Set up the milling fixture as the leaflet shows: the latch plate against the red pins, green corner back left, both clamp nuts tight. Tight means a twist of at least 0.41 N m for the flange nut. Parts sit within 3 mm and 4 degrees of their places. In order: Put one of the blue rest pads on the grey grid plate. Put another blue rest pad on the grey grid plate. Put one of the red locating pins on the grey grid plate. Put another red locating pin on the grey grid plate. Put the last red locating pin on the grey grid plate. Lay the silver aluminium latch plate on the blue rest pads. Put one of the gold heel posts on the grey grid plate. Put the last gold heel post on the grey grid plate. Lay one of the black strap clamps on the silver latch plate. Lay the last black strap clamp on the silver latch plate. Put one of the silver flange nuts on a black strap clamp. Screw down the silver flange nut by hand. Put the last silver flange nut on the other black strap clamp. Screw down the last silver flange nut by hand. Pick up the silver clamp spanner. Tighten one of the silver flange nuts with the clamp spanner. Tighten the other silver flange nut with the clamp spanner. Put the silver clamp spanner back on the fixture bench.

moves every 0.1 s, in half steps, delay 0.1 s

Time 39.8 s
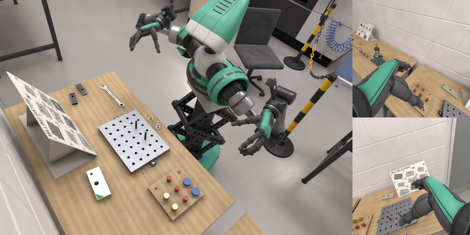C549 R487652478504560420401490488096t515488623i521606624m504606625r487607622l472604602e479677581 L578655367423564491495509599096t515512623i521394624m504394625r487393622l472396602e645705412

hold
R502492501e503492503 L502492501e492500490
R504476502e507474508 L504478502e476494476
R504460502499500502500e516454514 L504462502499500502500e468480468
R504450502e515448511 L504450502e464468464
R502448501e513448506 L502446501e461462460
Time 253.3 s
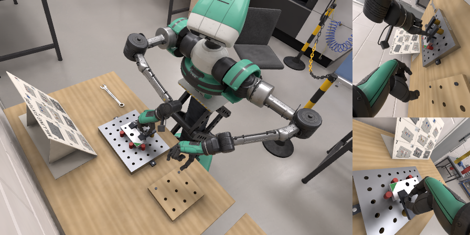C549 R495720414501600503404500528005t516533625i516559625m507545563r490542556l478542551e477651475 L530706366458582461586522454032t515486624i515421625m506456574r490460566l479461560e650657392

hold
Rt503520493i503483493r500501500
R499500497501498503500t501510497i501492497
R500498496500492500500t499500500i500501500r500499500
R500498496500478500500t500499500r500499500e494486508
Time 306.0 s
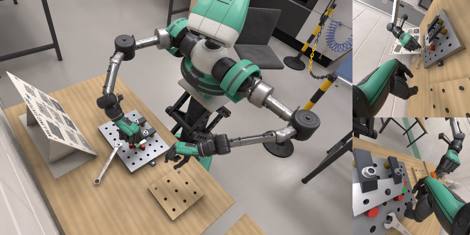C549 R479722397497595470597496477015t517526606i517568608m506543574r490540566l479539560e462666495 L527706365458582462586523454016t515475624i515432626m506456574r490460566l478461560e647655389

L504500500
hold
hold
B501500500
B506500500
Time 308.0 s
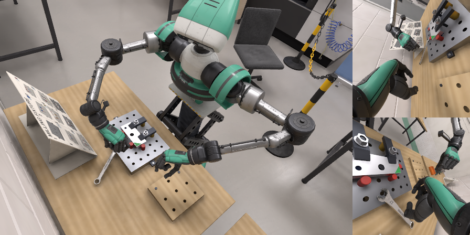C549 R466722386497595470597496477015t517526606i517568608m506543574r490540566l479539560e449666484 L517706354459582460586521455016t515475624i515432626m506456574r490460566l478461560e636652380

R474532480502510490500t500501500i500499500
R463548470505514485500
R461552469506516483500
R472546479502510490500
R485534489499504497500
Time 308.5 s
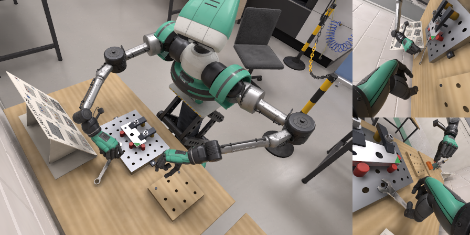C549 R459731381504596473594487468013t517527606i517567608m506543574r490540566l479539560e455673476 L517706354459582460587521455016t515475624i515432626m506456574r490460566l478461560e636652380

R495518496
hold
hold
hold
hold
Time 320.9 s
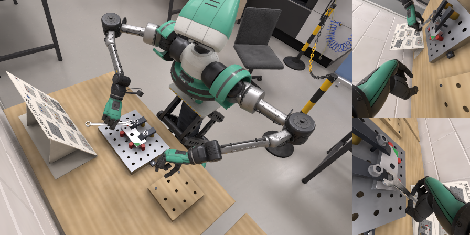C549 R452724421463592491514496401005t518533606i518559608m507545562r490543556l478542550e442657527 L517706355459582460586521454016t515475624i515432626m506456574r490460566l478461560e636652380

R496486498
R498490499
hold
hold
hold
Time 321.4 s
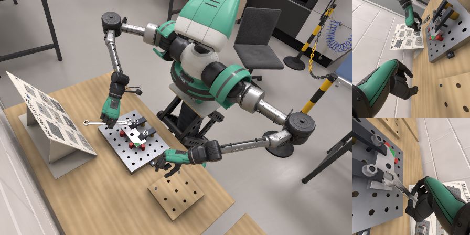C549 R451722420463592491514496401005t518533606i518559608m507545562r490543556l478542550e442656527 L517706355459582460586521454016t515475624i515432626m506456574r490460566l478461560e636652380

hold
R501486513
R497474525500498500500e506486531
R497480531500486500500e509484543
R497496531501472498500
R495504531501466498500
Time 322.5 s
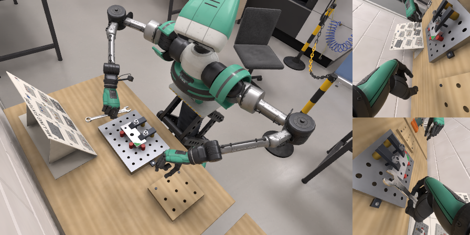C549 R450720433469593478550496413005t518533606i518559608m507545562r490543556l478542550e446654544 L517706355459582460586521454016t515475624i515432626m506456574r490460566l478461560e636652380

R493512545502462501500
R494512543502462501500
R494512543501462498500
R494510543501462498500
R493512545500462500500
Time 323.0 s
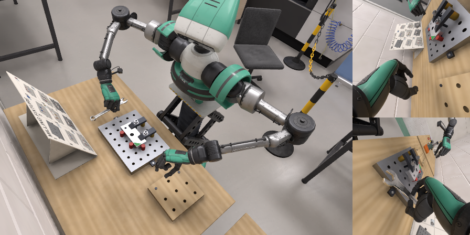C549 R449724445479593469576496435005t518533606i518559608m507545562r490543556l478542550e450658553 L517706355459582460586521454016t515475624i515432626m506456574r490460566l478461560e636652380

R493512545502462501500
R494512543503462499500
R494510543503462499500e497494497
R494512543501462498500e499498497
R492510542500464500500e499504497
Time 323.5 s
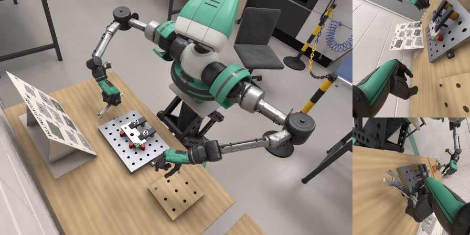C549 R447727456491593464593496465005t518533606i518559608m507545562r490543556l478542550e451660555 L517706355459582460586521454016t515475624i515432626m506456574r490460566l478461560e636652380

R493512545502464501500e495500491
R494512543502462501500
R492512542503462499500
R492512542503462499500
R492512542502464501500
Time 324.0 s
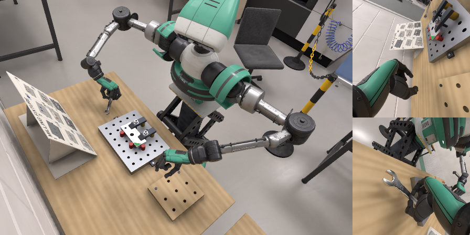C549 R446730468504593463600495498005t518533606i518559608m507545562r490543556l478542550e451660554 L517706355459582460586521455016t515475624i515432626m506456574r490460566l478461560e636653380

R495512541502464501500
R495512540502462501500
R493512536502462501500
R493512534502464501500
R495512531502464501500
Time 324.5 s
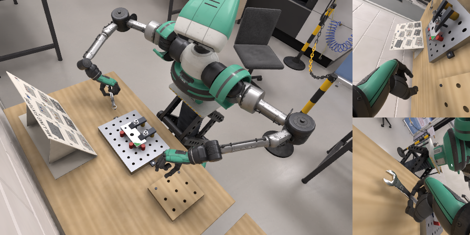C549 R445733479516593466595495532005t518533606i518559608m507545562r490543556l478542550e450661552 L517706355459582460586521454016t515475624i515432626m506456574r490460566l478461560e636652380

R495510526502466501500
R496510523503472499500
R497514521503484499500
R497516521502494501500
R497518516
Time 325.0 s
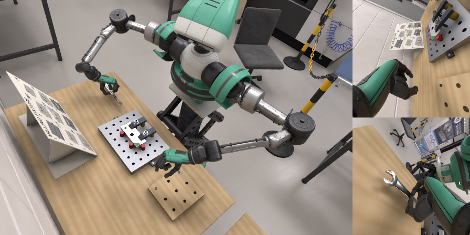C549 R444737486525593473583494556005t518533606i518559608m507545562r490543556l478542550e448662550 L517706355459582460586521455016t515475624i515432626m506456574r490460566l478461560e636653380

R500522511
R500524504e498500495
R500522500e494498489
R501512498
hold
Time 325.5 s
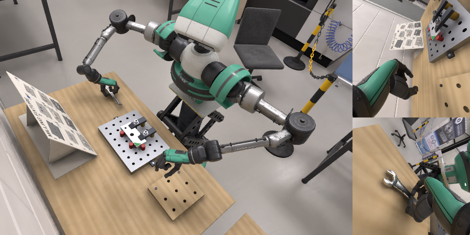C549 R444743488525593473582494556005t518533606i518559608m507545562r490543556l478542550e448662548 L517706355459582460586521455016t515475624i515432626m506456574r490460566l478461560e636653380

R500498500
hold
hold
hold
R500502500t500503498i501496498
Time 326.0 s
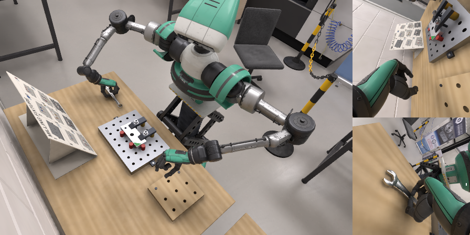C549 R444743488524593473583495556005t518533606i518559608m507545562r490543556l478542550e448662548 L517706355459582460586521454016t515475624i515432626m506456574r490460566l478461560e636653380

Rt501500500i500499500
Rt500499500i500501500
Rt500498500i500501500
R500502500t500497500i500502499
R500500500t500496500i500503499
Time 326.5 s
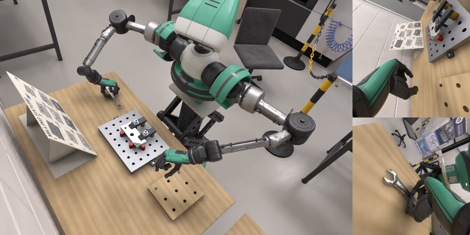C549 R444744488524593473583495556007t518531606i518561608m507545562r490543556l478542550e448662548 L517706355459582460586521455016t515475624i515432626m506456574r490460566l478461560e636653380

R500484500t499491502i498510500m500499504r500498504l500499503
R499466502t497486500i498513500m500499506
R503456503t499491500i499510500m500501507r500498507l501498506
R508454506500502500500m500500506r500500504l500499503
R515450511500514500500t501500500i500501500m500500505r500500504l501498503
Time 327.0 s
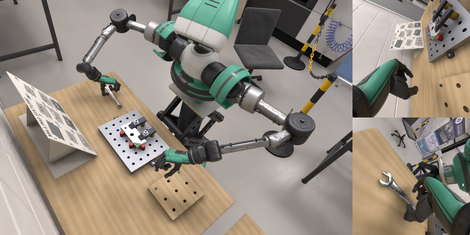C549 R444737489524593473583495556026t516519606i516574608m507544569r490541561l478540555e450661552 L517706355459582460586521454016t515475624i515432626m506456574r490460566l478461560e636653380

R519444517500526500500m500499504l501499503
R523436521500534500500r500500502
R527434523501536498500r500500502
R524440520501530498500l500500501
R519454515501524498500r500499501
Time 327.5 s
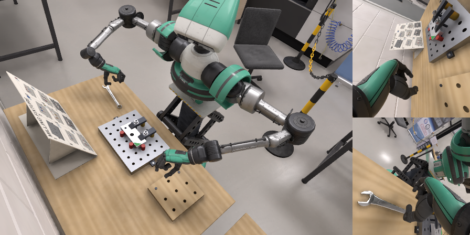C549 R449721493516593468594495532025t517519606i516575608m507543574r490541565l479539559e461661568 L517706355459582460586521454016t515475624i515432626m506456574r490460566l478461560e636653380

R511474509
R503492503498504499500
hold
hold
hold
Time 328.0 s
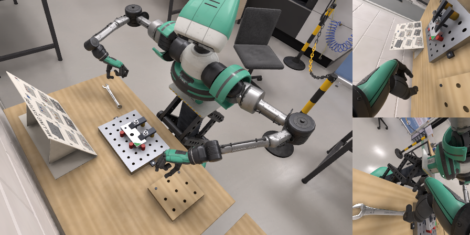C549 R451716495513593466597495525025t517519606i516575608m507543574r490540566l479539559e464662571 L517706355459582460586521454016t515475624i515432626m506456574r490460566l478461560e636653380

hold
hold
hold
hold
hold
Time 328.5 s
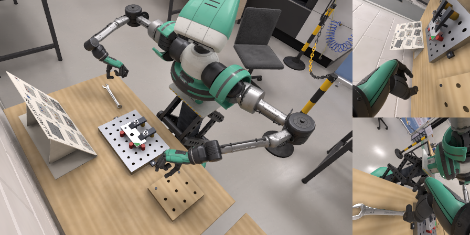C549 R451716495514593466597495525025t517519606i516575608m507543574r490540566l479539559e464662571 L517706355459582460586521454016t515475624i515432626m506456574r490460566l478461560e636653380

hold
hold
hold
hold
hold
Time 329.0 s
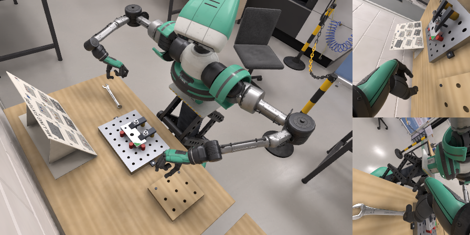C549 R451716495514593466597495525025t517519606i516575608m507543574r490540566l479539559e464662571 L517706355459582460586521454016t515475624i515432626m506456574r490460566l478461560e636653380

done
